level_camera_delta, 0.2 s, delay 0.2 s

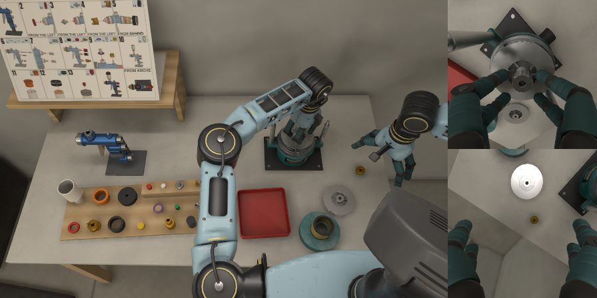R 378 817 415, 0 100 0, -60 0 80, 112, tips 19 -72 128, 19 72 127, -19 72 128, -19 -72 128. L 195 886 553, 0 100 0, 73 0 68, 34, tips 19 25 131, 19 -25 131, -19 -25 131, -19 24 131. Base. Camera 1032, -4 87 49, 100 4 0

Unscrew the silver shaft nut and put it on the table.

R500500500500500500499t500500500i500500500m500500500r500500500 L492500498500634500499t500500500i500500500m500500500r500500500 B500500500
